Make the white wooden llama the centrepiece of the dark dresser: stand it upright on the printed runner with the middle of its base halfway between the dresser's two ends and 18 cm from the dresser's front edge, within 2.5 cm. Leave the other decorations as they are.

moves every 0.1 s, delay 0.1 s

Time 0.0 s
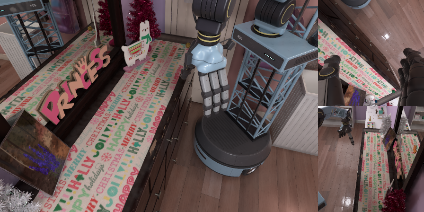C546 R530619385500600501546501411152t500408676i530590678m500590678r470590678e586503474

hold
R498500506t500503500i500497500m500497500r500497500
R494500516500499499500t500507500i500493500m500493500r500493500
R489500529501498498500t500510500i500490500m500490500r500490500
R485501539501497498500t500510499i500490499m500490499r500490499
R483501545501497498500t500509499i500490499m500490499r500490499
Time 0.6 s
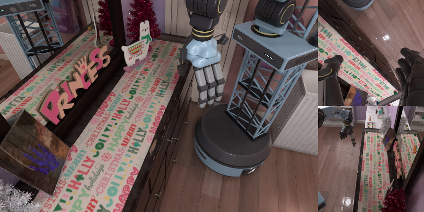C546 R527619394502600501548500412141t500416677i530581679m500581679r470581679e586501477

R483501548501497498500t500507500i500490500m500490500r500490500
R483501548502497498500t500507500i500490500m500490500r500490500
R482502548502497498500t500507500i500489500m500489500r500489500
R482501548502497498500t500507500i500489500m500489500r500489500
R483501548502497497500t500508499i500489500m500489500r500489500
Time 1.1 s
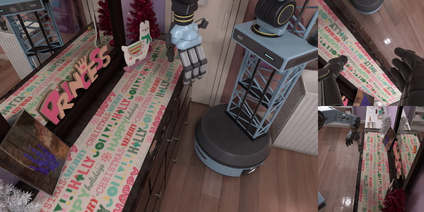C546 R518620420505600503553500415114t500428676i530565678m500565678r470565678e586498489

R483501548502497498500t500508499i500489500m500489500r500489500
R482502548502498498500t500509499i500488500m500488500r500488500
R483501549502498498500t500509500i500488500m500488500r500488500
R482501549502498498500t500510500i500488500m500488500r500488500
R483502548502497498500t500511500i500489500m500489500r500489500
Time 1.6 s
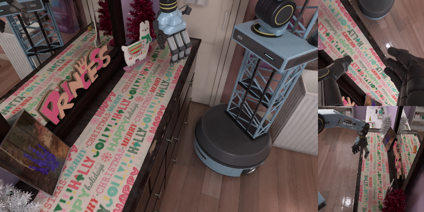C546 R508621446509599506557500418085t500439676i530547678m500547678r470547678e585496498

R483502548502497498500t500510500i500489500m500489500r500489500
R483502548502498499500t500510500i500488500m500488500r500488500
R484501548502498499500t500511500i500488500m500488500r500488500
R484501548502497498500t500512500i500495500m500495500r500495500
R483501548502497498500t500512500i500496500m500496500r500496500
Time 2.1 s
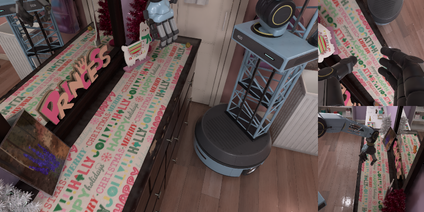C546 R498622475513599510562500421051t500456676i530530678m500530678r470530678e582496508

R482502549502498499500t500512500i500497500m500497500r500497500
R483502549502498499500t500512500
R484501548502497498500t500503500i500497500m500497500r500497500
R483501548502497498500t500510497i500493498m500493498r500493498
R483502548502497499500t500502500i500499500m500499500r500499500
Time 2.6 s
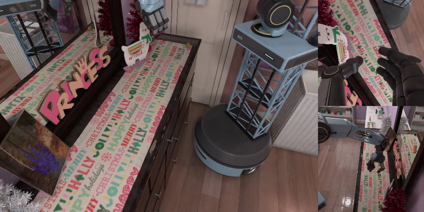C546 R490623499515598513565499424035t500468676i530526678m500526678r470526678e578498514

R483501548502497499500t500503500i500499500m500499500r500499500
R484501547502498499500t500508499i500498500m500498500r500498500
R483502547502498499500t500501501i500502501m500502501r500502501
R485502543502497499500t500499501
R487501537502498499500
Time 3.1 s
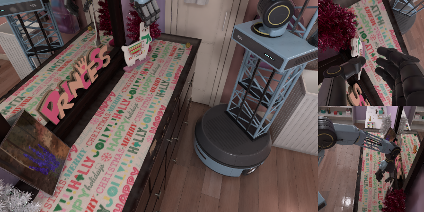C546 R481623526517597516569500428027t500474675i530524678m500524678r470524678e572502521

R490501529502498499500i500502500m500502500r500502500
R493500521
R496500512
R498500505
hold
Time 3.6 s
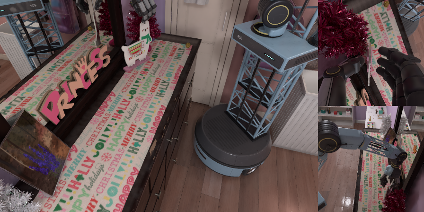C546 R477624538518597518571500429031t500472676i530526678m500526678r470526678e567505526

R500500499
hold
hold
R500506501t500502500i500498500m500498500r500498500
R500514501t500505500i500495500m500495500r500495500
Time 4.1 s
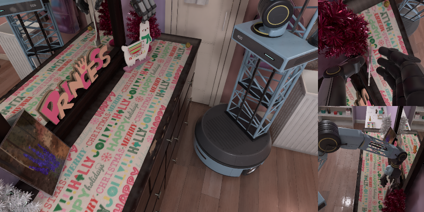C546 R477625538518597518571500429031t500472676i530526678m500526678r470526678e567505526

R500522501t500505500i500495500m500495500r500495500
R500526500t500505500i500495500m500495500r500495500
R500526500t500505500i500495500m500495500r500495500
R500522500t500505500i500495500m500495500r500495500
R500516500t500505500i500495500m500495500r500495500
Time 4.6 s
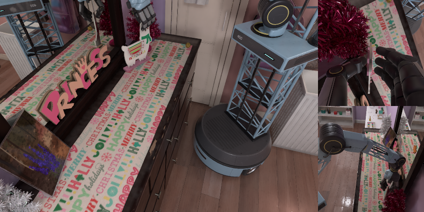C546 R477637538518597518571500429016t500479676i530519678m500519678r470519678e562509526

R500511500t500505500i500495500m500495500r500495500
R500505500t500505500i500495500m500495500r500495500
Rt500505500i500495500m500495500r500495500
Rt500505500i500495500m500495500r500495500
Rt500501500i500494500m500494500r500494500
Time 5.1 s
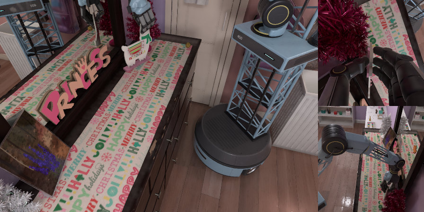C546 R476640538518597518571500429004t500485676i530512679m500512679r470512679e560509526

R500500500t500505498i500497499m500497499r500497499
Rt500516492i500493496m500493496r500493496
Rt500526487i500489494m500489494r500488494
Rt500528485i500487493m500487493r500486493
Ri500487494m500486494
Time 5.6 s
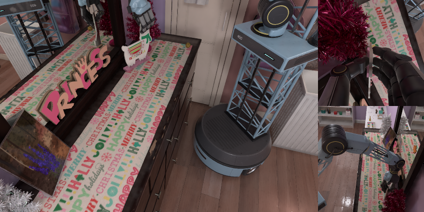C546 R476641538518597518571500429001t500486675i530510678m500511678r470511678e560509526

Rt500526486
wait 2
R501491497
R502482492500499500500
R506478478500497500500
R509479465500496499500
